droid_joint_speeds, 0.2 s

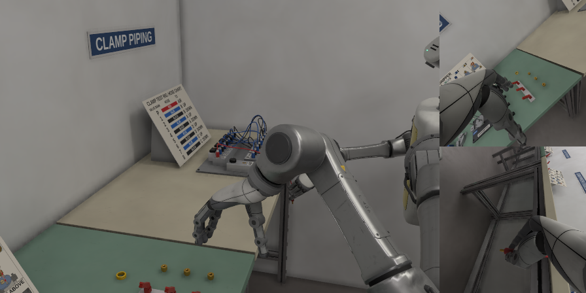R joints 2 63 -20 108 -105 33 104, 535 -321 751, 63 -14 -76, 21 98 -1, 0, tips 17 39 134, 17 62 135, 7 47 79, -11 44 70. L joints -12 70 48 135 81 -97 27, 403 528 1052, 0 0 -100, -100 0 0, 104, tips 9 10 133, 25 -112 135, 7 -113 135, -11 -113 131. Torso joints 649. Base. Camera 120 1146 1469, 43 -85 -32, -89 -45 -1

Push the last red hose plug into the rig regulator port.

[0.00, 0.00, 0.00, 0.00, 0.00, 0.00, 0.00, 1.00, 0.006, 0.049, -0.029, 0.012, -0.046, -0.034, 0.000, 0.001, -0.010, 0.000, 0.000, -0.008, 0.00, 0.00, 0.00, 0.00, 0.00, 0.00, 0.00, 0.00, 0.000, 0.000, 0.000, 0.000, 0.000, 0.000, 0.000, 0.000, 0.000, 0.000, 0.000, 0.000, 0.000, 0.000, 0.000, 0.00]
